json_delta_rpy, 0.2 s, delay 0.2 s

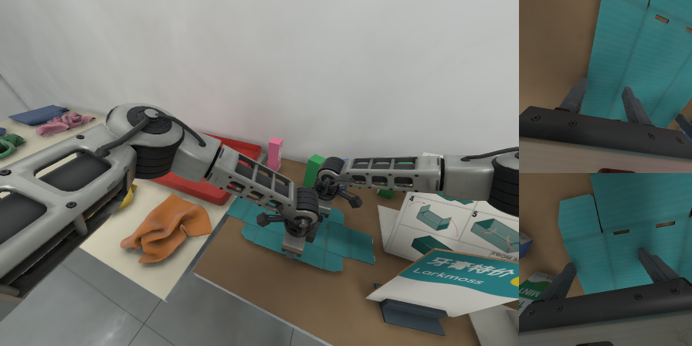R 494 -199 823, 11 -5 -99, -93 34 -12, 103. L 379 -97 835, 14 -5 -99, 93 -34 15, 58. Base. Head 0 40. Camera 125 0 1315, 77 0 -64, 0 -100 0

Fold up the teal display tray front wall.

{"right": {"position": {"x": -5.2, "y": 2.7, "z": -3.0}, "rotation": {"roll": 0.6, "pitch": 2.0, "yaw": 0.1}, "grip": 1.00}, "left": {"position": {"x": -0.1, "y": -1.7, "z": -4.5}, "rotation": {"roll": -0.2, "pitch": -0.4, "yaw": 0.0}, "grip": 0.45}}
